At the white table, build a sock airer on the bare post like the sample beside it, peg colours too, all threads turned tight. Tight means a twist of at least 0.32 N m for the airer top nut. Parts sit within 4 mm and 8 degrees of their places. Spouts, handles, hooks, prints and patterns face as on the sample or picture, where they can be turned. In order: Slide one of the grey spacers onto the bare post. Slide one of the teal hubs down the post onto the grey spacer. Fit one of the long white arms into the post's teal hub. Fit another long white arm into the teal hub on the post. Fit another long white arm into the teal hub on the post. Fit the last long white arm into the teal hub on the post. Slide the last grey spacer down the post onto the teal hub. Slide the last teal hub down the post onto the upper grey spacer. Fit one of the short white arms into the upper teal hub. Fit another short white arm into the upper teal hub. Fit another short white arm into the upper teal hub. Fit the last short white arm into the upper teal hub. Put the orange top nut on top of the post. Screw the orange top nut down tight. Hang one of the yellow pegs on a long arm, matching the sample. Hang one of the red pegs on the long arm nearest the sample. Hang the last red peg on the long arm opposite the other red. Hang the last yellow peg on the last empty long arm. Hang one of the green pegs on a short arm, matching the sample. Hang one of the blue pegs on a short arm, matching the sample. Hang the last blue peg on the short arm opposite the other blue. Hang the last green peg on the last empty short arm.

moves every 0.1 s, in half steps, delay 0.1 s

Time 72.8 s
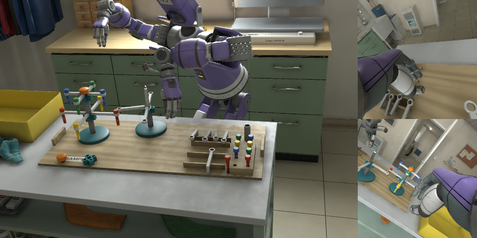C528 R392657742493593463485463409022t515529624i524566626m506565626r490540566e427668830 L473689608485599497462497592020t515471625i523436625m507436625r490460566e545634622

hold
hold
hold
L511506486500492500500
L523512472500482500500
L535520456500472500500
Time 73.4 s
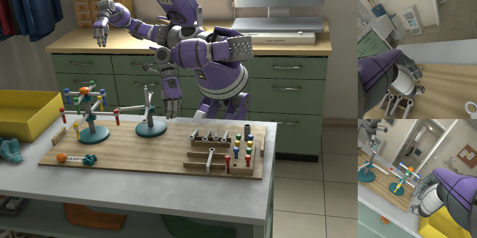C528 R392657742493593463485463408022t515529624i524566626m506565626r490540566e427668830 L474689607485599497460497592020t515471625i523436625m507436625r490460566e545634622

L543524445498466499500
L551528438498462499500
L551528438500462497500e510514497
L549526437500460497500e507512498
L548524439498462499500e504510498
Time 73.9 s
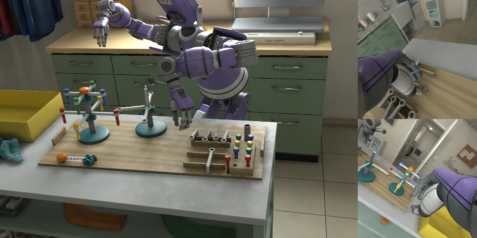C528 R392657742493593463485463409022t515529624i524566626m506565626r490540566e427668830 L485695593487599492435497576020t515471625i523436625m507436625r490460566e549639621

L549528437498460499500
L549530437498460499500
L548538436500460497500
L548542436500462497500
L545546439498462499500
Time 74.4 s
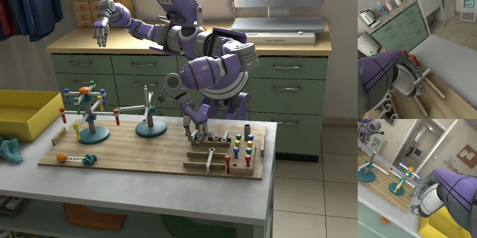C528 R392657742493593463485463409022t515529624i524566626m506565626r490540566e427668830 L498703576492599488412498548020t515471625i523436625m507436625r490460566e549643620

L539546447498466499500e475518494
L527542463498472499500
L517534478498480499500
L507520490
hold
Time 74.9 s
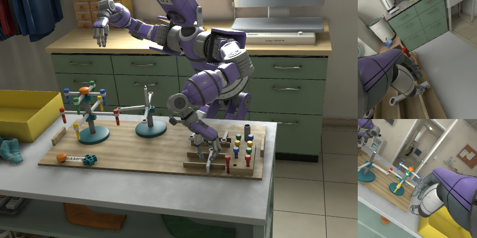C528 R392657742493593463485463408022t515529624i524566626m506565626r490540566e427668830 L507714565497599487402500522020t515471625i523436625m507436625r490460566e543648619

L500500500
hold
L500502500
L500510500500498500500
L500518500
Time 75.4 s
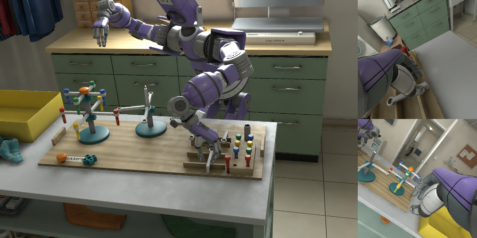C528 R392657742493593463485463408022t515529624i524566626m506565626r490540566e427668830 L507715564497599486402500521020t515471625i523436625m507436625r490460566e543649619

L500522500
L501520498
L500516500
L498510499t500496500i500501501m499503500
Lt500494500i500504501m499505500
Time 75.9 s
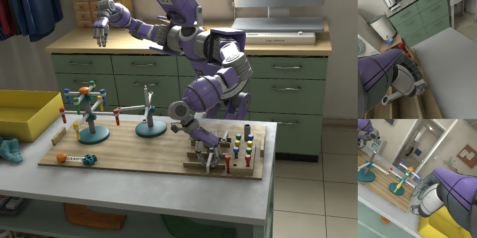C528 R392657742493593463485463408022t515529624i524566626m506565626r490540566e427668830 L508720564497599486402500520020t515471625i523436625m507436625r490460566e542651618

L500502500t500494500m500505500
Lt500494500i500507500m500505500
Lt500494500i500507500m500505500
Lt500499499i500507499m500501499
Lt500493497i500504498m500503498
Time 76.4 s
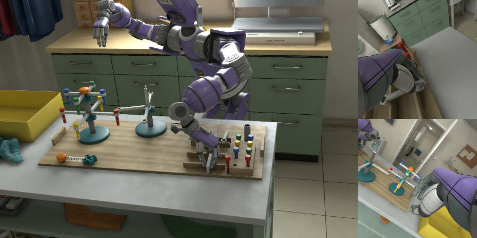C528 R392657742493593463485463408022t515529624i524566626m506565626r490540566e427668830 L508721564497599486402500520008t515465626i524442627m506442626r490460566e542651618

Lt501485494i499506497m500506497r500500498
Lt503477492i498507497m499509496r500500497
Lt503478492i498509497m499510496
Li498510496r500500497
L500498500t503481492r500500497
